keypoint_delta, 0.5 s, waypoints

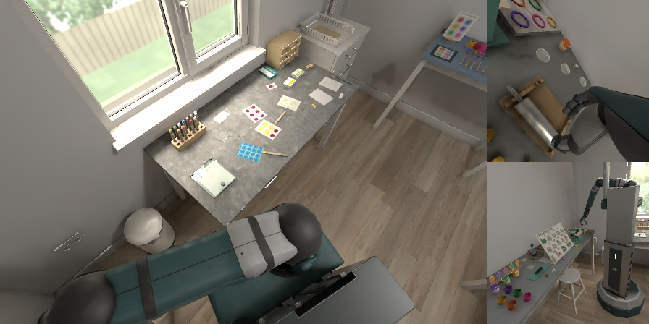R -478 893 -115, -8 95 30, -67 17 -72, 44, tips 15 18 124, 24 77 126, 7 76 125. Base. Head -28 58. Camera 1865, 0 85 53, 100 0 0

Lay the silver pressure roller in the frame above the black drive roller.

R504555492496500497501498505t500500500 B500500500 E502500
